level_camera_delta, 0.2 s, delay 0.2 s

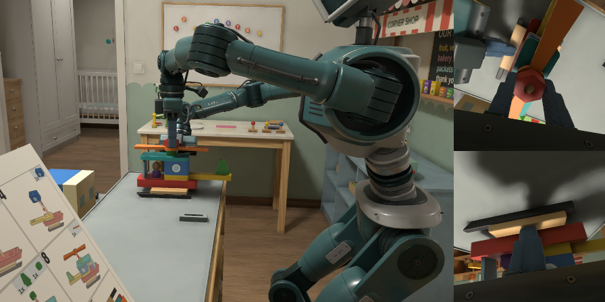R -141 344 1085, -4 75 -66, 100 2 -3, 0. L -141 235 1039, 0 100 0, 19 0 -98, 34. Base. Camera 391, 1 24 97, 100 -3 0

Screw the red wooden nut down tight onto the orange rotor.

R500504500501500500501 L500501500501601499466 B500500500
